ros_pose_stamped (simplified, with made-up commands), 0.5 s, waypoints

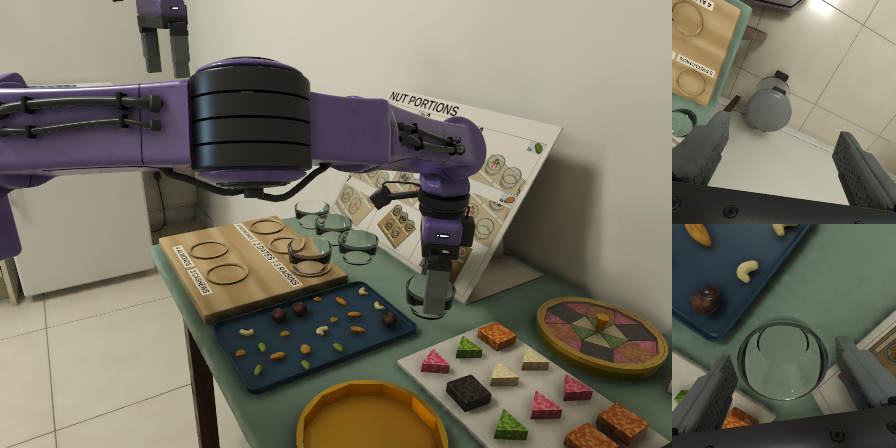R 559 -480 39, 0 0 -100, 82 57 0, 90. L 492 109 303, 0 0 -100, 0 100 0, 94. Base. Camera 3 -787 413, 68 61 -41, 68 -73 3
right_pose: {position: {x: 0.5594, y: -0.4800, z: 0.0394}, orientation: {x: -0.462, y: -0.887, z: 0.000, w: 0.000}}
right_gripper: {position: 0.0899}
left_pose: {position: {x: 0.4918, y: 0.1087, z: 0.3030}, orientation: {x: 0.000, y: -1.000, z: 0.000, w: 0.000}}
left_gripper: {position: 0.0940}
base: {forward: 0.0000, left: 0.0000, turn_left: 0.000}

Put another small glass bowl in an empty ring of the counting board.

right_pose: {position: {x: 0.5584, y: -0.4803, z: 0.0348}, orientation: {x: -0.462, y: -0.887, z: 0.000, w: -0.002}}
right_gripper: {position: 0.0689}
left_pose: {position: {x: 0.4915, y: 0.1089, z: 0.3031}, orientation: {x: 0.000, y: -1.000, z: 0.000, w: 0.000}}
